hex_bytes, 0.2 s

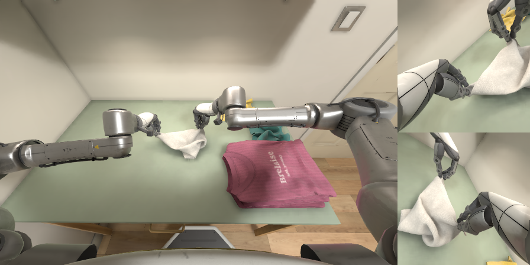R 8 480 460, -8 100 6, -81 -10 57, 0, tips 17 44 135, 25 56 136, 3 54 135, -11 51 131. L -201 486 420, 2 99 10, -18 11 -98, 0, tips 18 -49 134, 25 -67 134, 7 -62 137, -11 -59 131. Base. Head 0 49. Camera 1327, 0 75 66, 100 0 0

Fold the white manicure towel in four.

7FA8277827D37B8833FFF8008008008008008008008008008008008007DB7A377C84C7D8806FFF800800800800800800800800800800800800800800800800800
